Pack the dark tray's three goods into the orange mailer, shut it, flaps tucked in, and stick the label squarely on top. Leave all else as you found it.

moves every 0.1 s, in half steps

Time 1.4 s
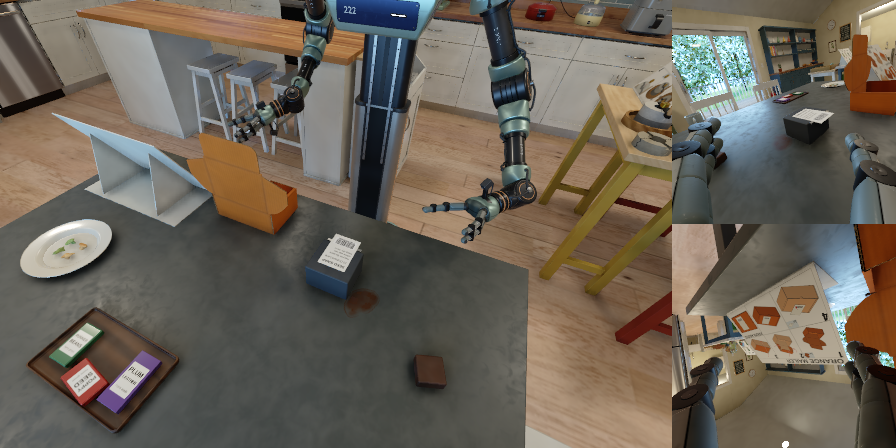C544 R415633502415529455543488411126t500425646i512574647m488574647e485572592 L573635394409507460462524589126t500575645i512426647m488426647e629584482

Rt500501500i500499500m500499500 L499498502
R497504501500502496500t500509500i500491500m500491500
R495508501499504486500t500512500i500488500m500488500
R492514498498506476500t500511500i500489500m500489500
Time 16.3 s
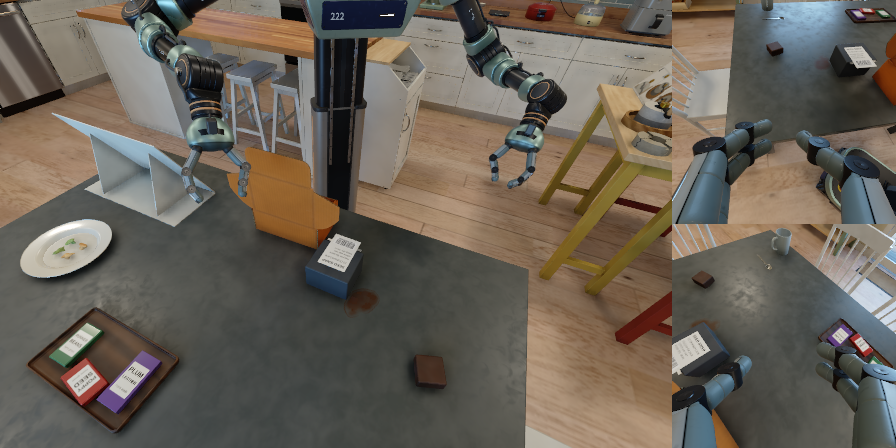C544 R446602374519576438413484454068t500456645i512542647m488542647e386548476 L617620423460571441417500556024t500521645i512480647m488480647e625577533

L501498503 B508478574
B508479571
B507481565
B506482560
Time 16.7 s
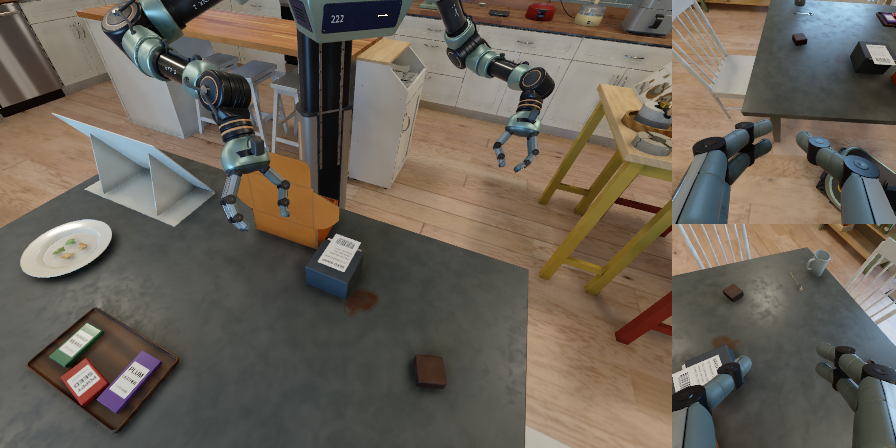C544 R468602359530576442423484439068t500456645i512542647m488542647e391547445 L626620439472571435408501540024t500521645i512480647m488480647e613576551

B505485551
B505488543
B504490535
R501498503 B502493524
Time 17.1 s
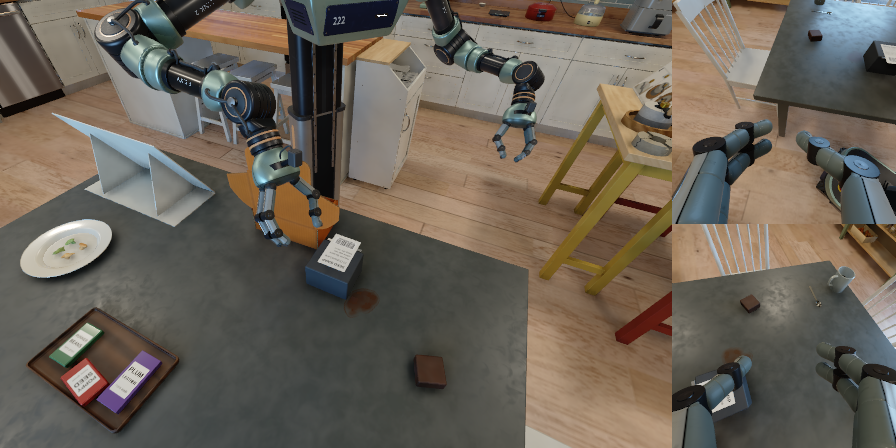C544 R485602351537576447432484429068t500456645i512542647m488542647e397547426 L632620452481571432404500528024t500521645i512480647m488480647e604576561

B501495515
hold
hold
hold
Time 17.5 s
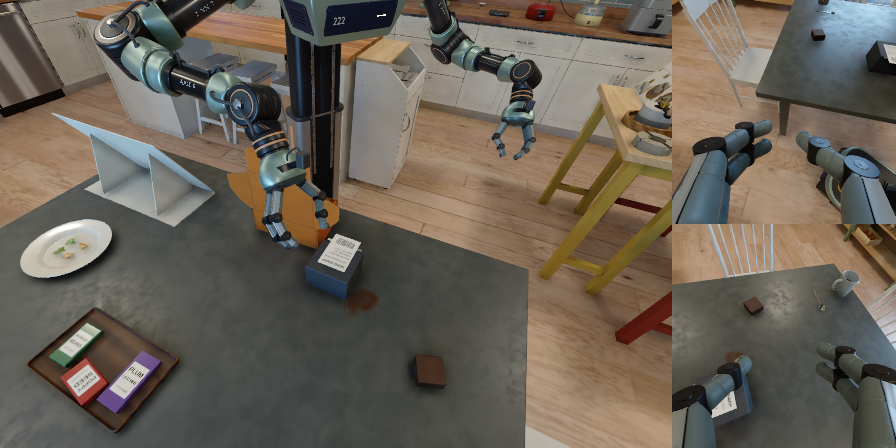C544 R488602350539576448434484427068t500456645i512542647m488542647e399547423 L632620455483571431403501525024t500521645i512480647m488480647e601576563

hold
hold
hold
hold
R498500503 L499500502
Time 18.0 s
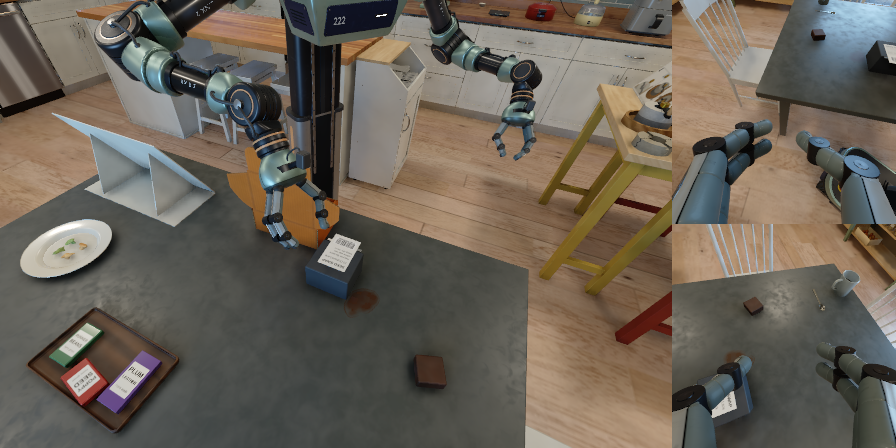C544 R489602350539576448434484427068t500456645i512542647m488542647e399548423 L633620454482571431403500525024t500521645i512480647m488480647e601577563

R498506503e500510500 L499508502e500510500
R499520502e500524500 L499520502e500522500
R499532502e500538500 L499532502e500536500
R499544502e502552504 L499544502e498544499
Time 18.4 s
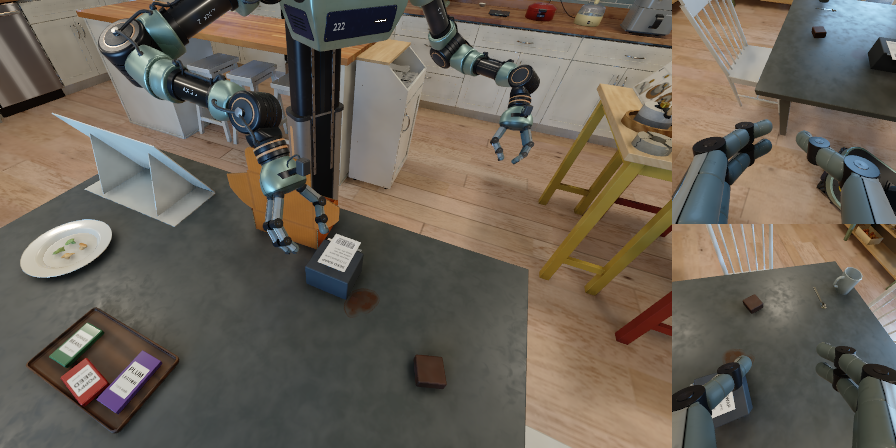C544 R488606350539576448434484427068t500456645i512542647m488542647e399552423 L633625454483571431403501525024t500521645i512480647m488480647e601581562

R499552502e505566510 L499552502e496548495
R499548502e505560508 L499548502e496546495
R499538502e502544501 L501538503e501540498
R501534503e501538498 L501536503e503540499
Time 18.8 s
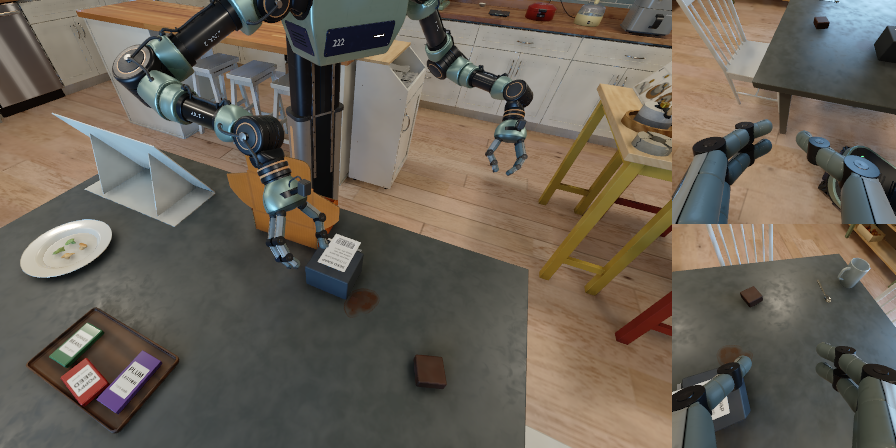C544 R488617350538576448434484427068t500456645i512542647m488542647e400564424 L633635454482571431403500525024t500521645i512480647m488480647e601590562

R500538504e501540498 L499538502e500542500
R499540502e502546501 L499542502e498542499
R499540502e502546501 L499542502e498542499
R499536502e501540498 L499538502e500540500
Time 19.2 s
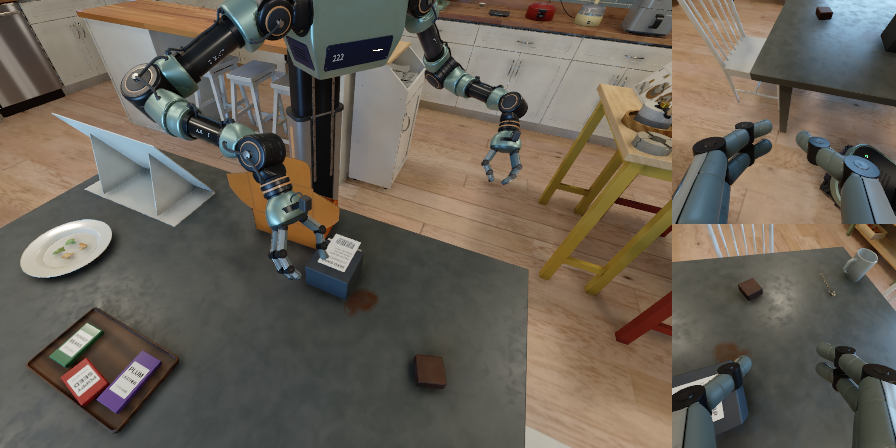C544 R488626350539576448434484427068t500456645i512542647m488542647e400573424 L633644454482571431403501525024t500521645i512480647m488480647e600600562

R499536502e500540500 L499536502e503540499
R499538502e500540500 L501536503e501540498
R499538502e500542500 L499538502e501542498
R499532502e499532495 L499534502e502540501
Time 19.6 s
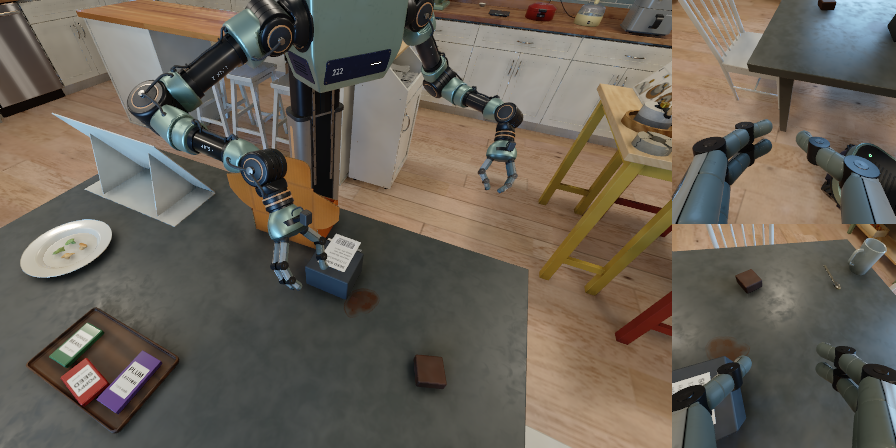C544 R488633350539576448434484427068t500456645i512542647m488542647e400581424 L633651455482571431403500525024t500521645i512480647m488480647e601608562

R499520502e496516491 L499522502e505530503
Re497506493
R498500503
hold
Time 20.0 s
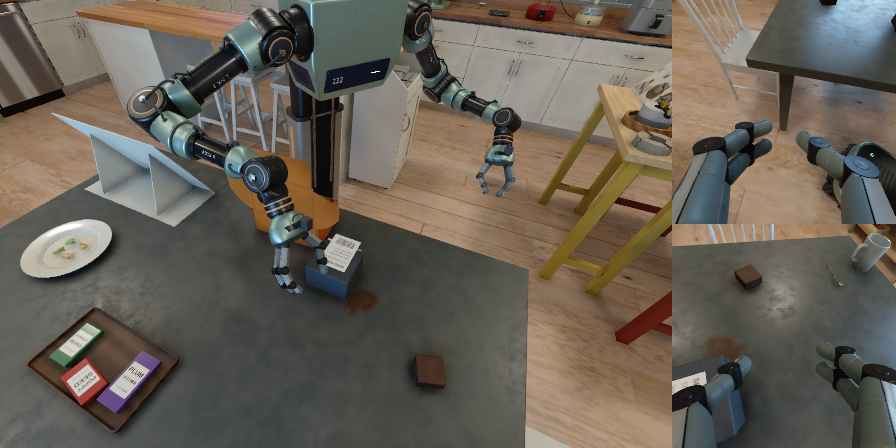C544 R489637350539576448434484427068t500456645i512542647m488542647e399583423 L633655455482571431403501525024t500521645i512480647m488480647e602612563

hold
R499500502
R497500498500502500500
R485504486498508499500
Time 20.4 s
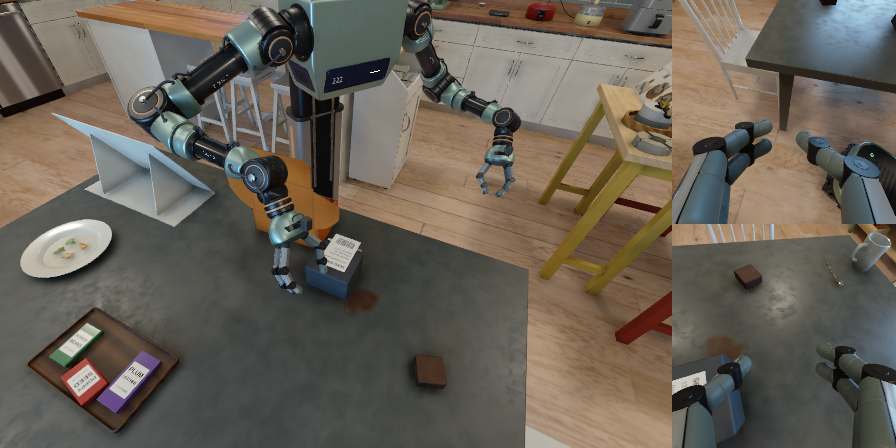C544 R488637350538576448433484427068t500456645i512542647m488542647e399583423 L633656455482571431403500525024t500521645i512480647m488480647e601612563

R468508471497516498500
R450514456496524500500
R435518442496530500500
R427520439495534497500
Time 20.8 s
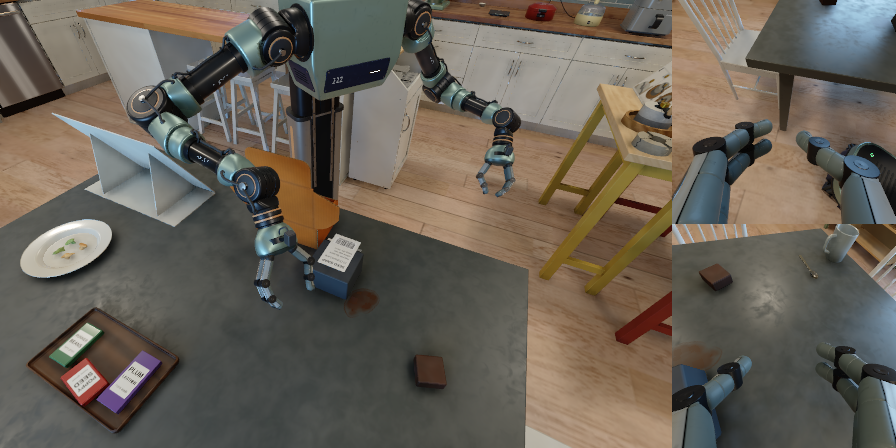C544 R479640340530574440422483440068t500456645i512542647m488542647e399583423 L633656455482571431403500525024t500521645i512480647m488480647e601612563

R421518441496536495500
R418518446498536496500
R418518450499536497500
R413518454499536497500
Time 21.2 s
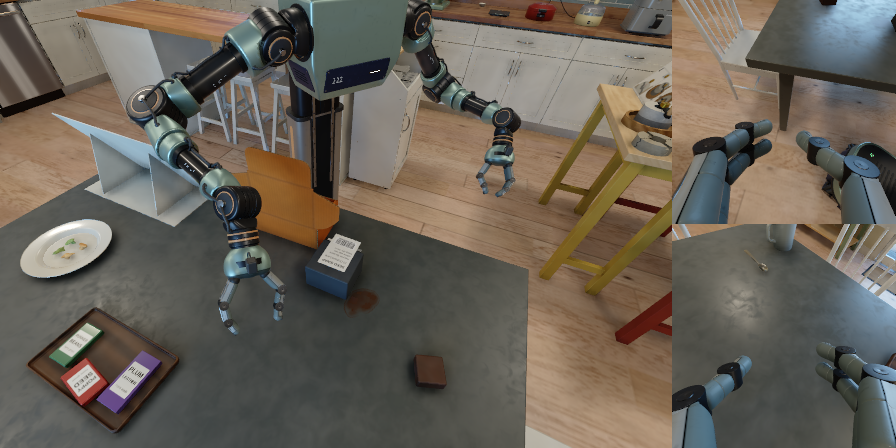C544 R463644329517573434410484459068t500456645i512542647m488542647e399583423 L633656455482571431403500525024t500521645i512480647m488480647e601612563

R413516459498534496500
R409514461498536496500
R410514467499536497500
R408512470499536497500
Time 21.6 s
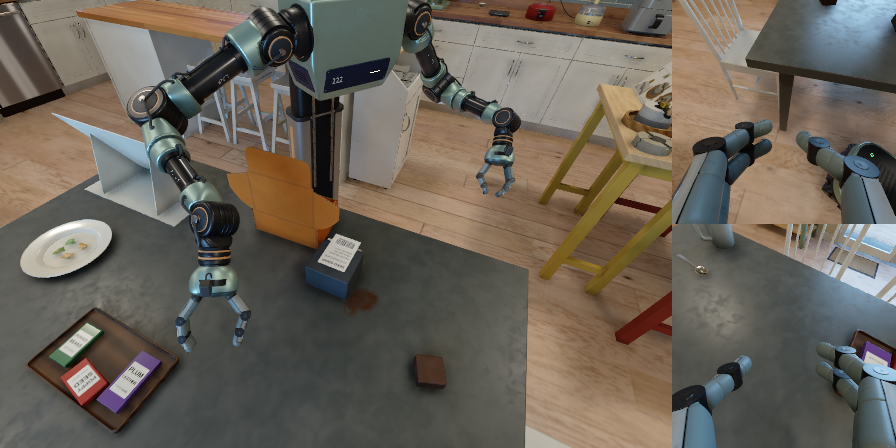C544 R444648320501572431402487485068t500456645i512542647m488542647e399583423 L633656454482571431403500525024t500521645i512480647m488480647e601612563

R406512474499534497500
R404510477501534498500
R403510483501536498500
R404508489499536497500
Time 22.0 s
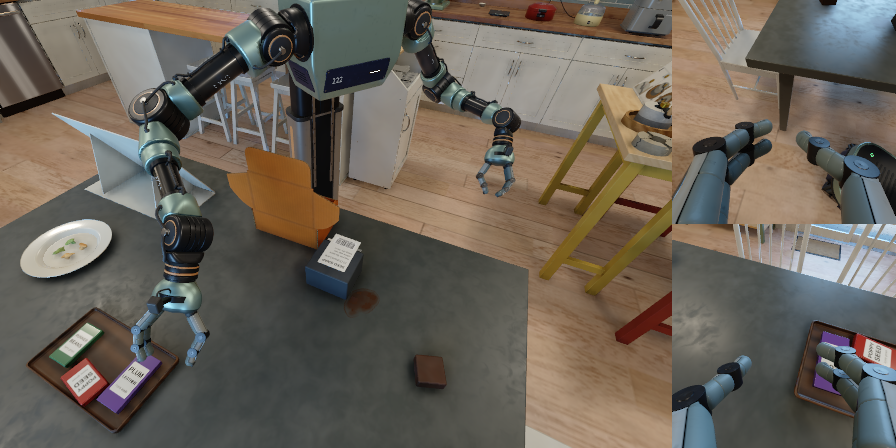C544 R420651313483573434401489513068t500456645i512542647m488542647e400584422 L633656454482571431403500525024t500521645i512480647m488480647e601612563

R408508493499532497500
R427504498500526500500
R446502500500520500500
R471500501500512500500
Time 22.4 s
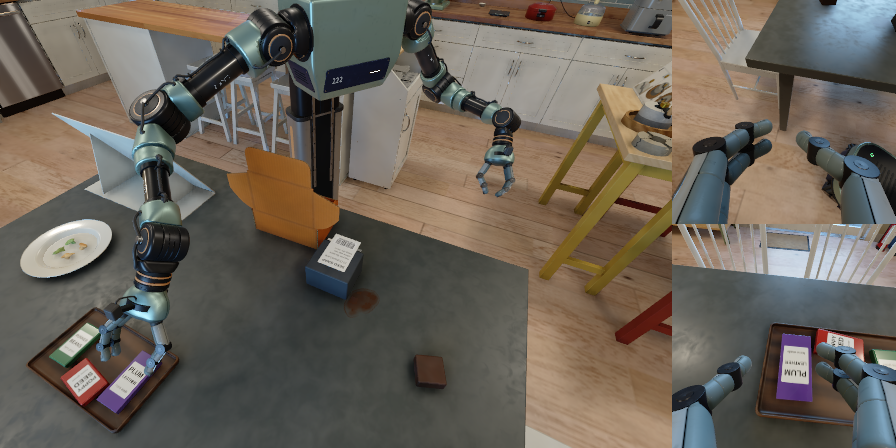C544 R404653312471573438406491533068t500456645i512542647m488542647e401584421 L632656454483571431403501525024t500521645i512480647m488480647e601612563

hold
hold
hold
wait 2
R502496501
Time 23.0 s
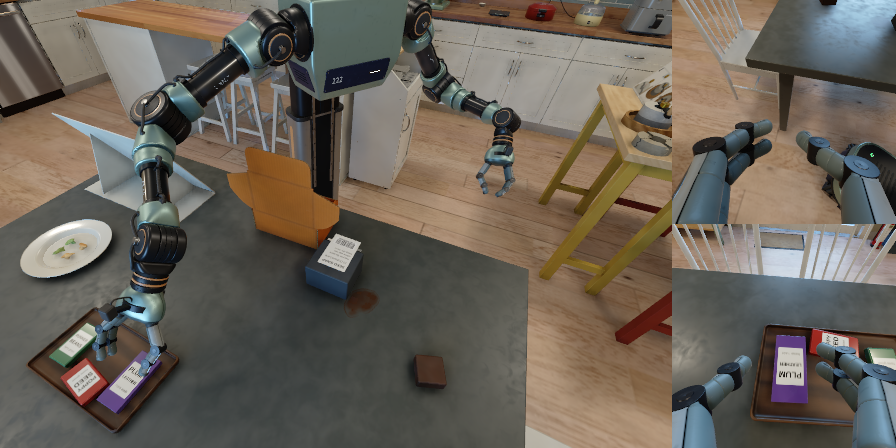C544 R403653312470573439407491534068t500456645i512542647m488542647e401584421 L633656454482571431403501525024t500521645i512480647m488480647e601612563

hold
hold
hold
R491514499
R480532498500498500500
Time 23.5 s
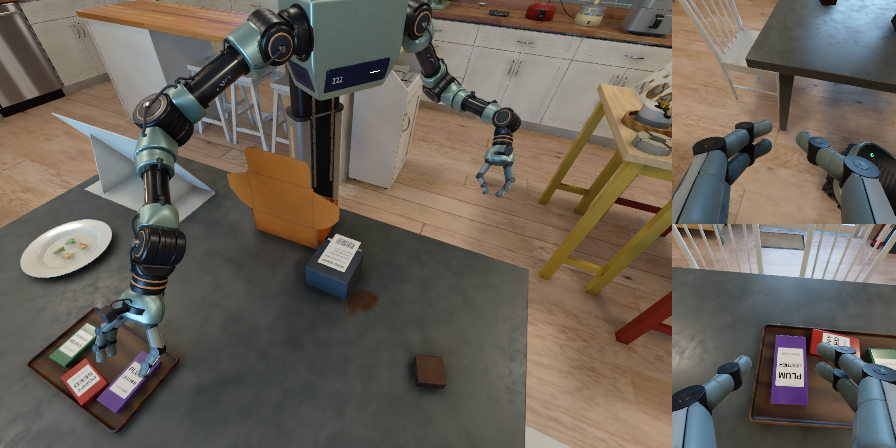C544 R402655312470574439406491534068t500456645i512542647m488542647e402586421 L633656455482571431403500525024t500521645i512480647m488480647e601612563

R477542495
R475544494499498502500
R483538497
R491532499
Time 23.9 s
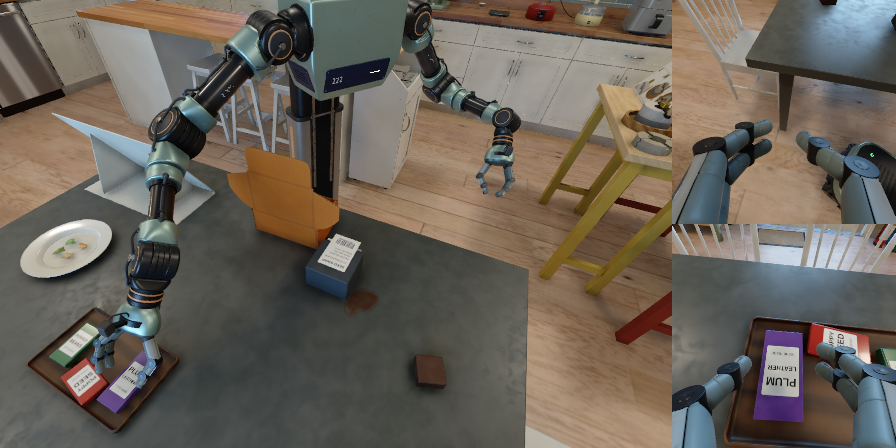C544 R398664310471573439406490533068t500456645i512542647m488542647e407594421 L632656454483571431403501525024t500521645i512480647m488480647e601612563

R496526500
R499526502
R499524502
R499522502
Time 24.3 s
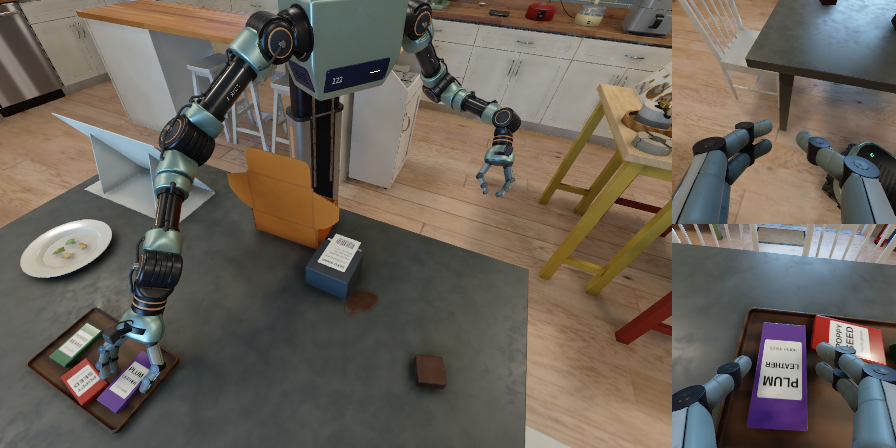C544 R397671310471573439406490533068t500456645i512542647m488542647e412598420 L633656454483571431403501525024t500521645i512480647m488480647e601612563

R499510502
hold
R498504503500500500500
Rt500504500i500496500m500496500
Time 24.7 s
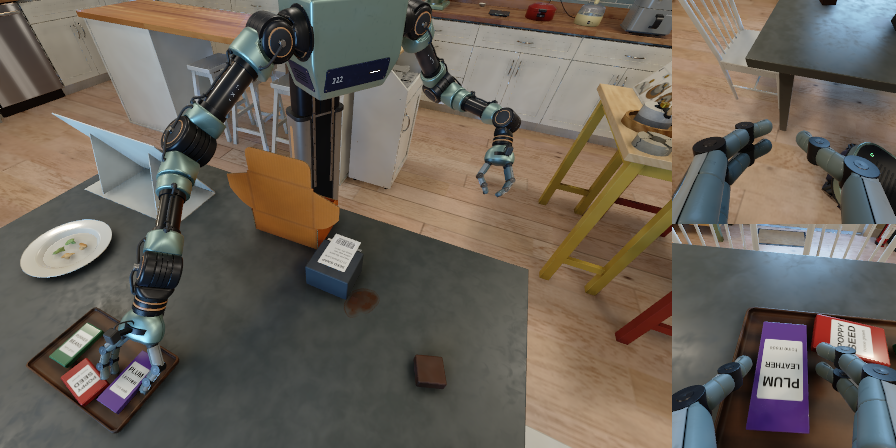C544 R397671310471573438406491533068t500457645i512542647m488542647e413599420 L633656455482571431403500525024t500521645i512480647m488480647e601612563

Rt500512500i500488500m500488500
hold
Rt500512500i500488500m500488500
Rt500497500i500488500m500488500
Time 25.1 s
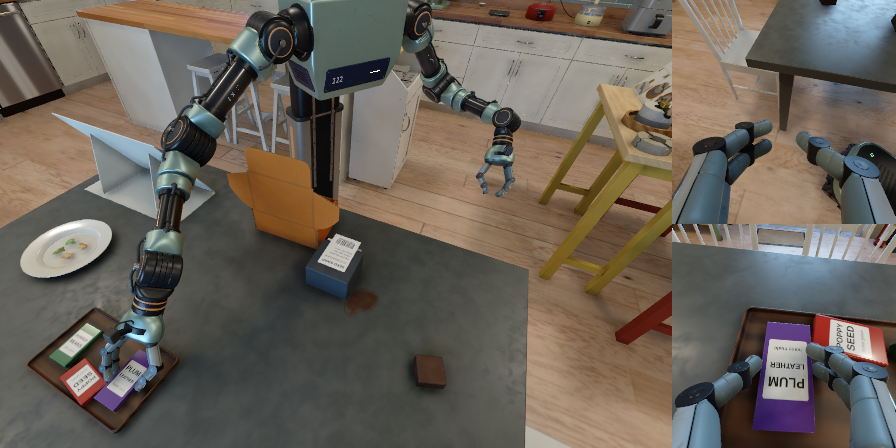C544 R397671310470573438406490533048t500468646i512529647m488537647e413599420 L633656455482571431403500525024t500521645i512480647m488480647e601612563

Rt500494500i500494500m500499500
Ri500494500
Rt500509499i500497499m500495499
Rt500516497i500494497m500490498
